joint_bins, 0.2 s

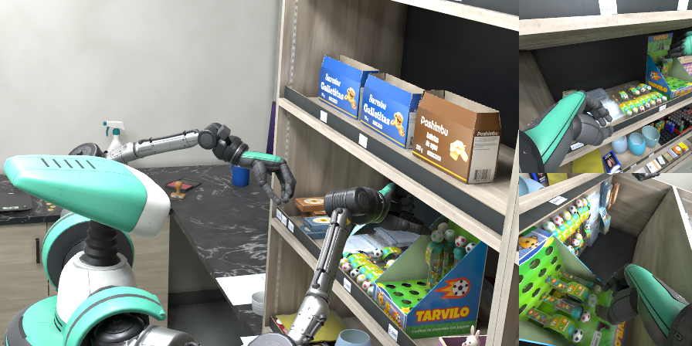R joints 104 50 -61 95 74 -58 -55, 613 -179 187, 92 -20 -35, 21 98 -2, 16, tips 15 25 125, 15 69 126, 7 44 74, -10 41 66, -22 39 60. L joints -9 109 43 113 117 -45 38, 472 196 124, 20 -56 -81, -95 10 -30, 5, tips 15 -37 125, 21 -57 125, 4 -57 125, -13 -57 122, -28 -60 109. Torso joints 300. Base. Camera -201 -1465 745, 33 89 -30, 94 -33 5

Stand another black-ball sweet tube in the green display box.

126 129 131 142 126 134 131 47 128 127 128 128 128 128 128 128 128 128 128 128 128 128 128 128 128 128 128 128 128 128 14 128 128 128 128 128 128 128 128 128 128 128 128 128 128 128 128 128 128 128
